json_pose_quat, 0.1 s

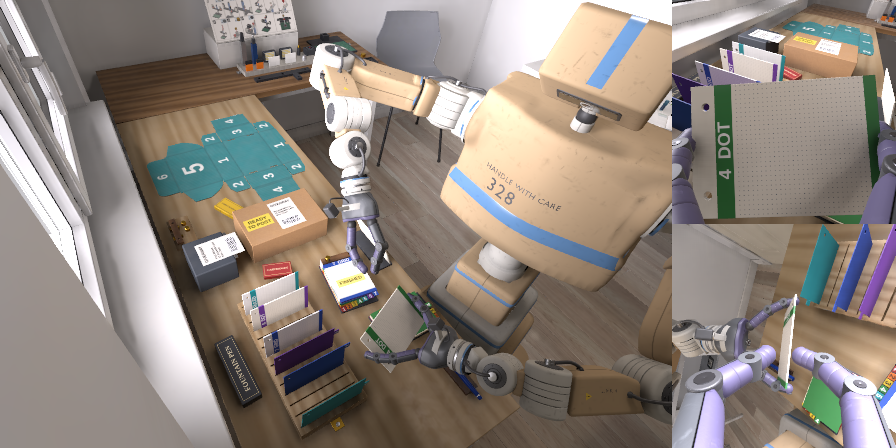R 440 -154 284, 34 63 -70, 6 -75 -65, 13, tips 0 -15 146, 0 15 146. L 443 -70 165, 7 -92 -39, -98 -14 14, 126, tips 0 80 142, 0 -80 142. Base. Camera 861 111 914, -52 -45 -72, -70 71 7
{"right": {"position": [0.440, -0.154, 0.284], "rotation": [0.349, -0.921, 0.030, -0.173], "gripper": 0.013, "thumb": [0.000, -0.015, 0.146], "index": [0.000, 0.015, 0.146]}, "left": {"position": [0.443, -0.070, 0.165], "rotation": [0.403, 0.655, -0.518, 0.374], "gripper": 0.126, "thumb": [0.000, 0.080, 0.142], "index": [0.000, -0.080, 0.142]}, "base": [0.000, 0.000, 0.000]}

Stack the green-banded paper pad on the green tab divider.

{"right": {"position": [0.443, -0.162, 0.288], "rotation": [0.348, -0.921, 0.030, -0.171], "gripper": 0.014}, "left": {"position": [0.392, -0.063, 0.136], "rotation": [0.341, 0.648, -0.611, 0.302], "thumb": [0.000, 0.049, 0.150], "index": [0.000, -0.028, 0.150]}}
